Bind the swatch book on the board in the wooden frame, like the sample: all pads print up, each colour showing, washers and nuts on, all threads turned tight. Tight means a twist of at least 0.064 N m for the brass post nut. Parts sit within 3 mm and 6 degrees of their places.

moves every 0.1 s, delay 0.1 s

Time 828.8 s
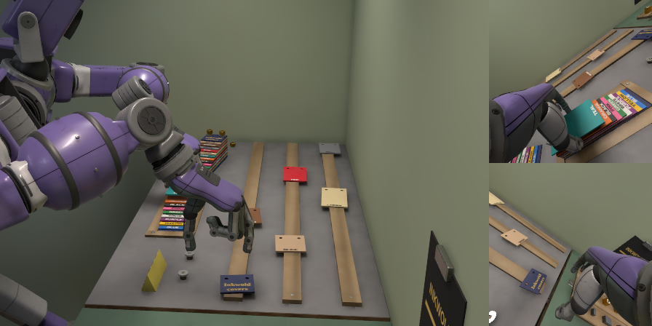C520 R489610451500600500600500493049t515503625i515590626m506543574r490540566e407580408 L464628555501600500400502508035t515489625i515421625m506455562r490457556e433587633

hold
L500501500
hold
hold
R503500506 Lt500489499i502510499
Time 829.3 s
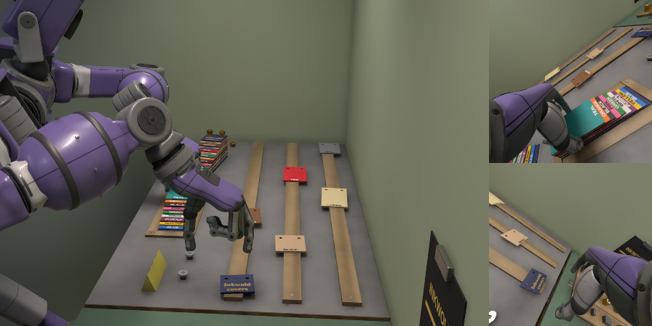C520 R489610451500600500600500493049t515503625i515590626m506543574r490540566e407580408 L464630555502600499400502508035t515489625i515421625m506455562r490457556e433588633

R507501514 Lt500496500i501503500
R514501525 Lt500501500i500499500
R521501535 L501498500t500501500i499499500
R526502544500501500500 L501493500t500502500i499498500
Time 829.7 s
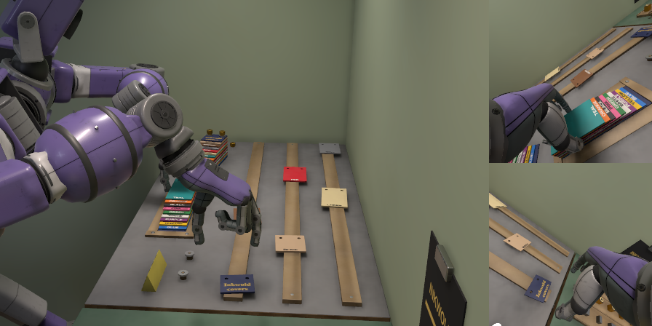C520 R494611459500600500600500493049t515503625i515590626m506543574r490540566e412577409 L464630555502600499400502508037t515490625i515419626m506455562r490457556e433588633

R527503548 L500487501t500502500i500498500
R527502549500501499500 L500475501t500506500i500494500m500500502r500501502
R528501550e550480530 L500464505t500507500i500492500m500501506r500501505
R528502549 L503468520t500505500i500493500m500502507r500503506
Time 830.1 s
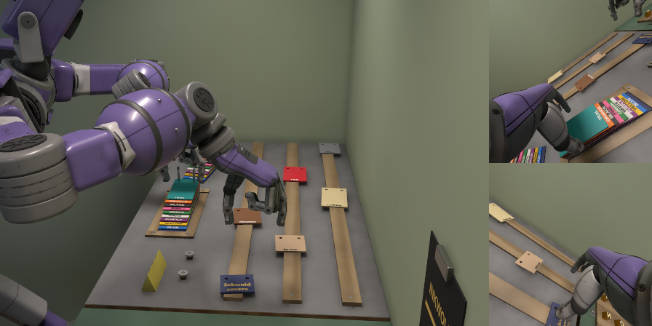C520 R505612479500600500600500491049t515503625i515590626m506543575r490540566e434569417 L465622555502600499400502508043t515494625i514415626m506455563r490458557e433585633

R528502549500501499500 L505477537t500502500m500501507r500502506e468484531
R527502549 L507488548m500500506r500501505e456490536
R527502549 L507494552r500500504
R527502549 L507498554m500500503
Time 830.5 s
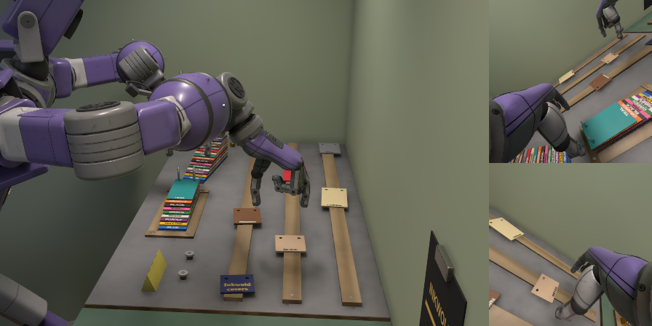C520 R517612500501600499600499490049t515503625i515590626m506543575r490540566e453562433 L467613572502600499400502508049t515497625i514410626m506457572r490460564e422578644

R527502548501501499500 L508497553
R527502548 L508497552m500500501
R528502548500501499500 L507497552500499501500
R528503548 L507497553
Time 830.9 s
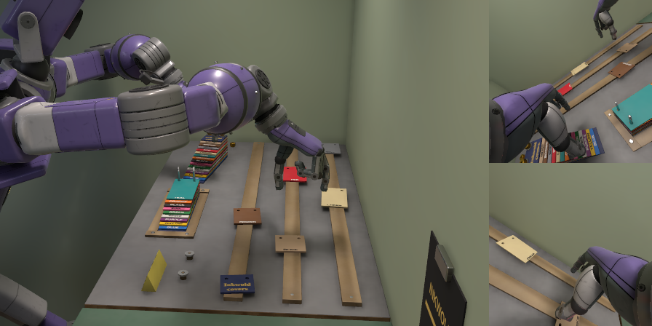C520 R529613521501600500599499489049t515503625i515590626m506543575r490540566e467561454 L470612594501600499400501508049t515497625i514410626m506457574r490460566e401578654

R528504548 L508498553
R527509547500501499500 L508498551501500500500
R527514546 L507497550
R525522544 L506498544
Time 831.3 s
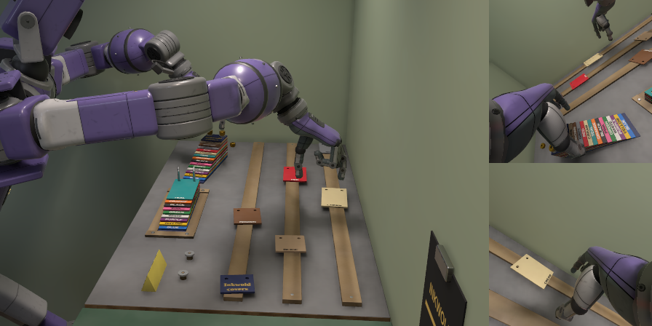C520 R539615539501600500599499488049t515503625i515590626m506543575r490540566e474563477 L473611614500600500400500507049t515497625i514410626m506457574r490460566e387577658

R523527539500501499500 L505498536
R518529529 L504499523
R513529520 L502499515
R508524510
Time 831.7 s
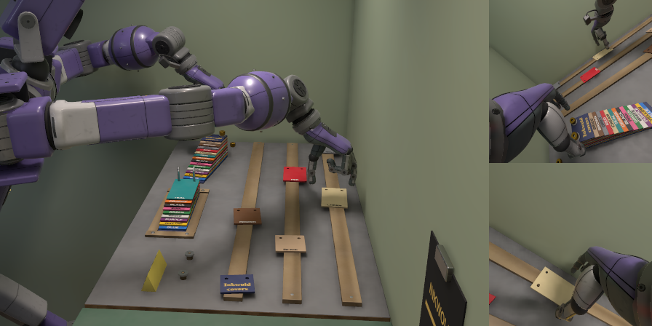C520 R549627557501600499599499487049t515503625i515590626m506543575r490540566e473572502 L475611630500600500400500507049t515497625i514410626m506457574r490460566e382577658

R504516503
R501507499
L500500500
R501500499
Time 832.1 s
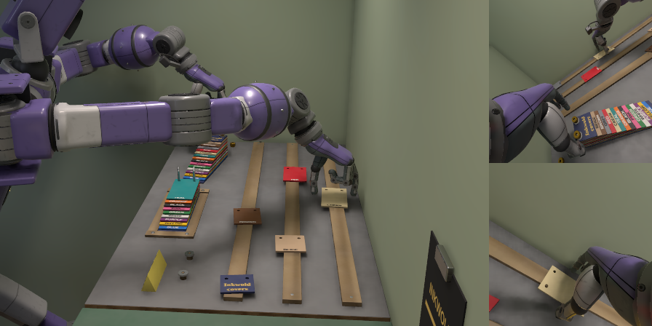C520 R550633559501600500599499487049t515503625i515590626m506543575r490540566e472577508 L475610631501600500400500507049t515497625i514410626m506457574r490460566e382577658

hold
hold
hold
R500506499t500502500i500498500
R501512499t500504500i500495500
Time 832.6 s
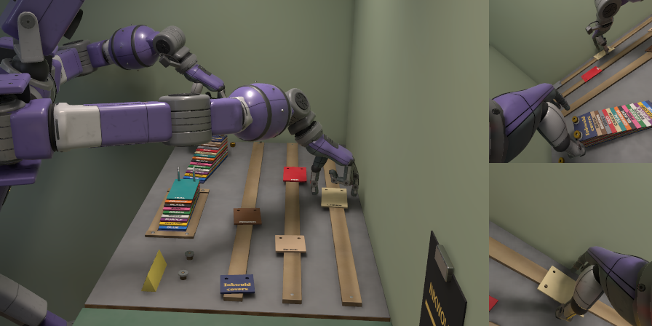C520 R550633559502600500599498487049t515503625i515590626m506543575r490540566e472577508 L475610631501600500400501507049t515497625i514410626m506457574r490460566e382577658

R501510500
Rt500504500i500495500
Rt500504500i500495500
Ri500495500
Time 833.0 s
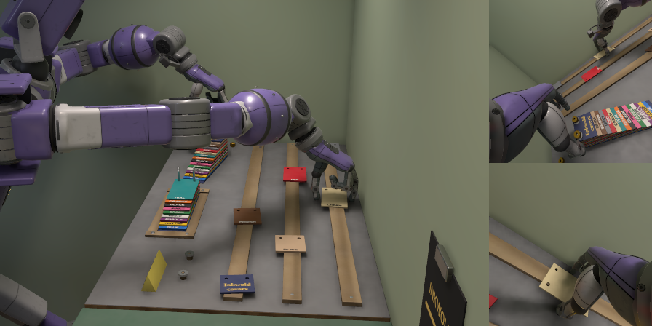C520 R551636558502600499599498487043t515507625i515585626m506543575r490540566e472579509 L475610631500600500400500507049t515497625i514410626m506457574r490460566e382577658

Rt500503500i500495500
R500499500t500503500i500495500
R499494500t500504500i500495500
R498487499t500503500i500496500m500500499r500500499
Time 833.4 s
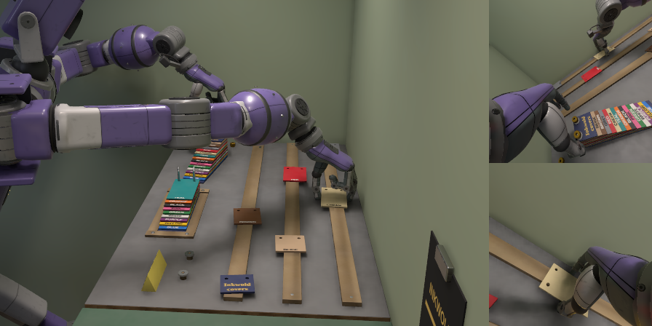C520 R550636558502600499599498487037t515510625i515580626m506543575r490540566e472579509 L475610631500600500400500507049t515497625i514410626m506457574r490460566e382577658

R491477499t501508499i501492499m500500497r500500497
R483468500t501513499i501488498
R473464499500499500500m500500497r500500497
R463465499t501515499i501486498m500500497r500500497
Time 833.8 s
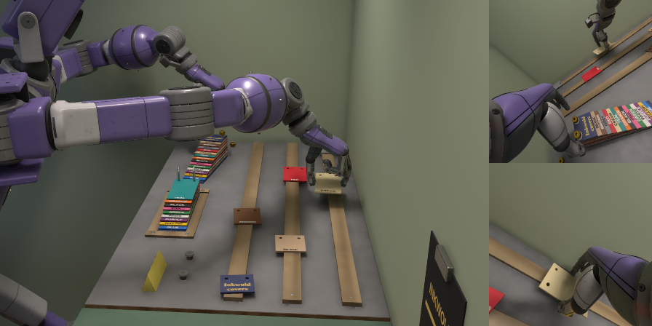C520 R546626558502600500599498487035t515511624i515579625m506543572r490540564e473573503 L475610631501600500400501507049t515497625i514410626m506457574r490460566e382577658

R456471499500499501500m500500497
R451479499500499501500m500500497r500500497e499477476
R448488499500499501500t500515499m500500497r500501497e498481479
R447495499500499501500 L500500500e501497500
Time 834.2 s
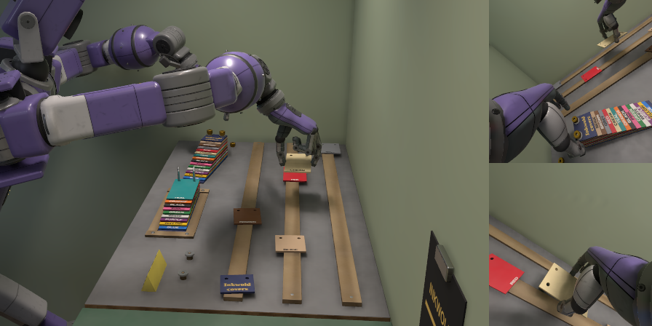C520 R527615558503600500599497489035t515511624i515578625m506543568r490540560e474562491 L475610631500600500400500507049t515497625i514410626m506457574r490460566e382577658

R447498499m500500497r500501497 Le500496500
R447499499500499501500
R446501499
R446500499499499501500t501514499m500501498r500501499
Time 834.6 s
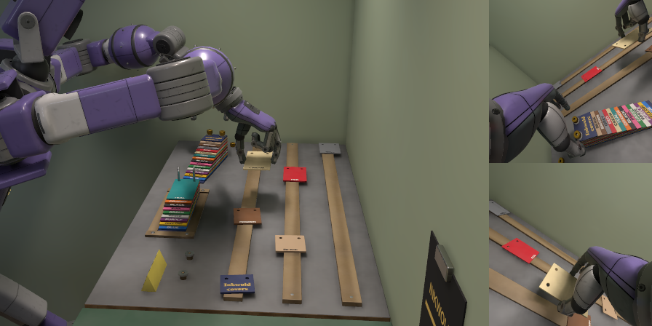C520 R504614557503600501599497490035t515511625i515579625m507543565r490541557e473557484 L475610631501600500400501507049t515497625i514410626m506457574r490460566e382576658

R446500499
R446500500500499501500
R446500500
R450501499499499501500e498492514
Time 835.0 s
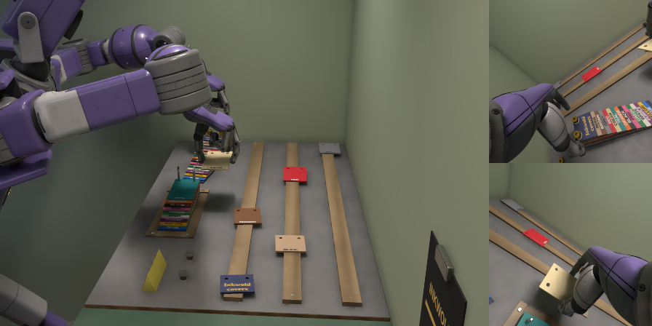C520 R482613557503600501600497491036t515511625i515578625m506544563r490542556e472554485 L475610631501600500400500507049t515497625i514410626m506457574r490460566e381576658

R457505500e495485518
R467510500e495488518
R481512500e499498511
R493511500500499501500e501503504
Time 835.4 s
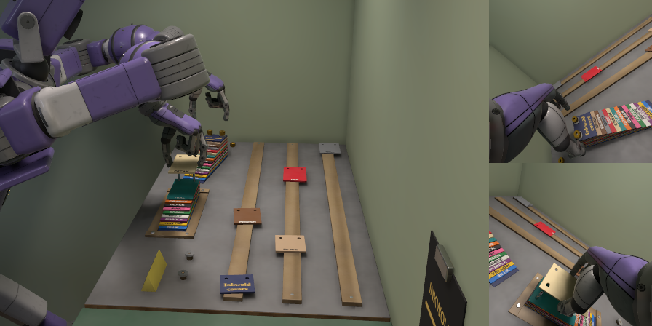C520 R465616556503600500600497492036t515511625i515578625m506544563r490542556e471550492 L475610631500600500400500507049t515497625i514410626m506457574r490460566e381576658

R498507500
R499502500500500501500
hold
hold
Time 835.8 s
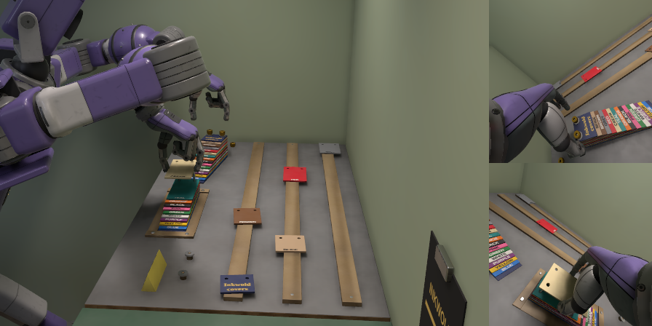C520 R464618556502600500600498493036t515511625i515578625m506544563r490542556e471551494 L475610631500600500400500507049t515497625i514410626m506457574r490460566e381576658

hold
R501502501
R501505501500501500500
R501506500
R500506500
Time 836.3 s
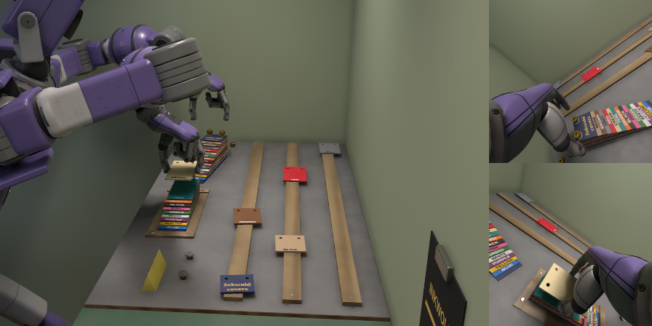C520 R464620556501600500600499492036t515511625i515578625m506544563r490542556e471551494 L475610631501600500400500507049t515497625i514410626m506457574r490460566e381576658

R500507500
R499507500
R500504500
hold
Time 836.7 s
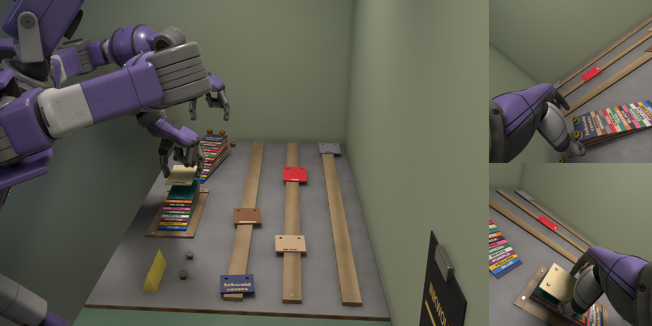C520 R464622556501600500600499492036t515511625i515579625m506544563r490542556e471553495 L475610631500600500400500507049t515497625i514410626m506457574r490460566e381576658

hold
R500500500
hold
hold
R500504500
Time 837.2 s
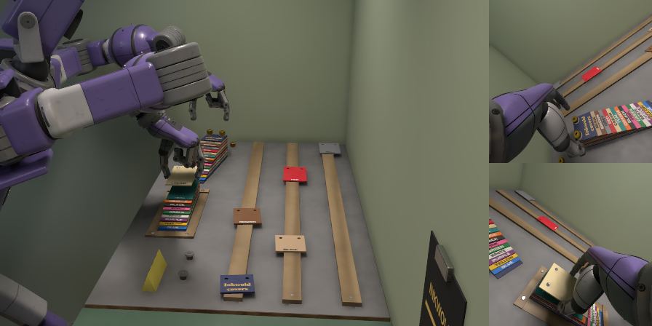C520 R464622556501600500600499492036t515511625i515578625m506544563r490542556e472553495 L475610631501600500400501507049t515497625i514410626m506457574r490460566e381576658

R501508500
R501512500499499500500
R501513500
R501510500
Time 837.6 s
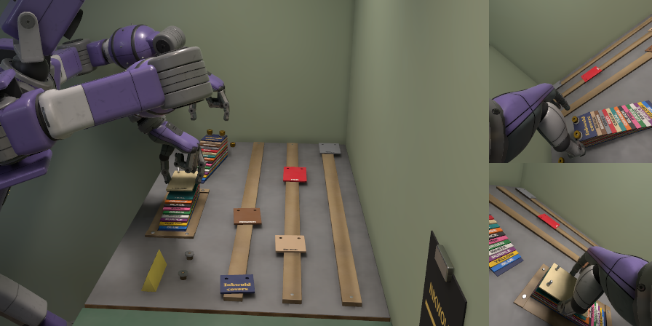C520 R465626556501600499600499492036t515511625i515578625m506544563r490542556e472555495 L475610631501600500400501507049t515497625i514410626m506457574r490460566e381576658

R500507500
hold
hold
R500500500
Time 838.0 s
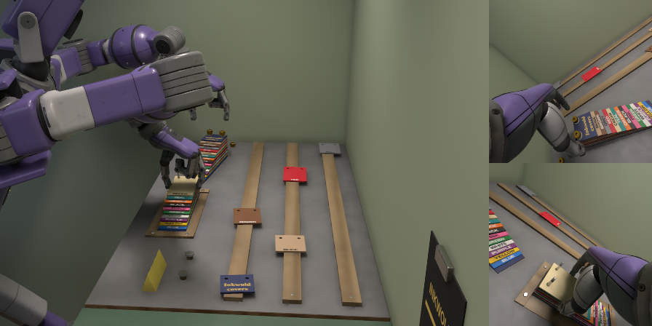C520 R465629556502600499600498493036t515511625i515578625m506544563r490542556e472557496 L475610631501600500400501507049t515497625i514410626m506457574r490460566e381576658

hold
Rt501511499i500490499m500501499r500501500
Rt500504500i500497500m500501500r500501500
R500499500t500499500i500501500m500499500r500499500
Rt500498500m500499501r500499500
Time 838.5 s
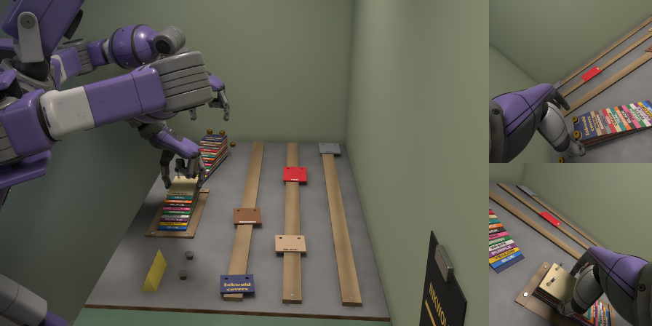C520 R465629556501600499600498493036t515511625i515579625m506545563r490543556e472557496 L475610631501600500400501507049t515497625i514410626m506457574r490460566e381576658

R500498500t500498500i500501500
R500493500t500498500i500502500
R500485500t500495500i500507500m500500501r500500501 L501500499
R502472497t500493500i500509500m500499505r500499505 L505501497
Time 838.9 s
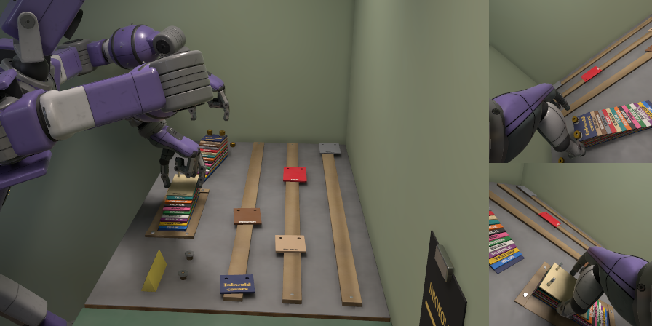C520 R465627556501600499600499493039t515508625i515581625m506544564r490542556e472556496 L475610631500600500400500507049t515497625i514410626m506457574r490460566e381576658

R505463490t500496500m500499507r500498506 L510501493
R512472474i500504500m500499507r500498506 L520502487
R520487458m500500506r500499505 L530503480
R524497449 L538504475
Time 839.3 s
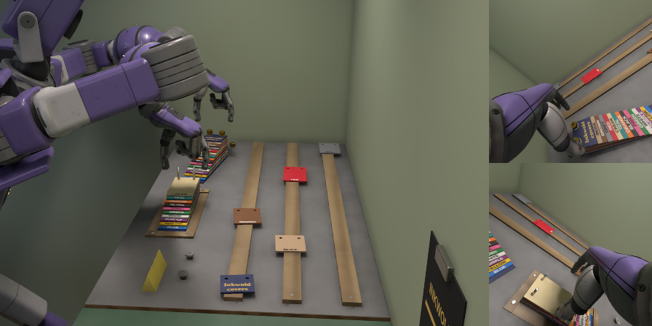C520 R467615551502600499600498493048t515503625i515590625m506543570r490540562e471550487 L479611628500600500400501507049t515497625i514410626m506457574r490460566e387577658

R525499447m500501502e488502434 L542504472
R524500448r500500501 L542504471
R523499447 L543504471500500499500e545501481
R522499446500500500500 L543506472
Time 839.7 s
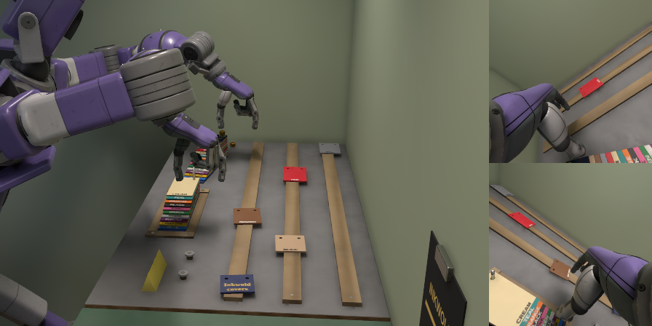C520 R477614530501600499600499493049t515503625i515590625m506543574r490540565e466551459 L496613617500600500400500507049t515497625i514410626m506457574r490460566e407579652

R520499446 L542508472
R517499446 L541513472500500499500
R514499446 L540517474
R511498445e453520454 L536523476
